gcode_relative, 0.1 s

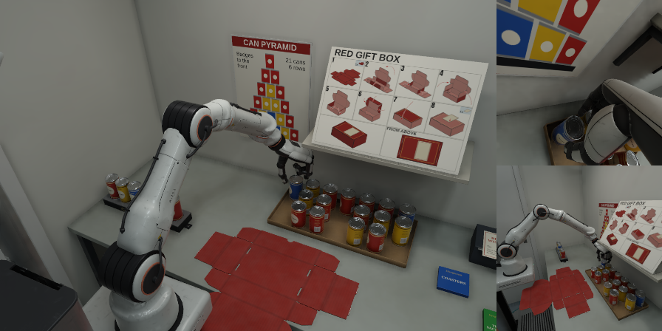R 789 -134 106, 0 0 -100, 64 -77 0, 40, tips 21 24 176, 21 109 178, 9 62 105, -14 58 94, -30 56 85. Base. Camera -332 -517 1011, 72 38 -58, 42 -90 -6

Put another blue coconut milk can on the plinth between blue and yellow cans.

G91 G1 X0.3 Y0.1 Z-6.7 A0.0 B0.0 C0.0 S33.7
M100 (thumb) 0.0 -6.3 0.0
M100 (index) 0.0 4.7 0.0
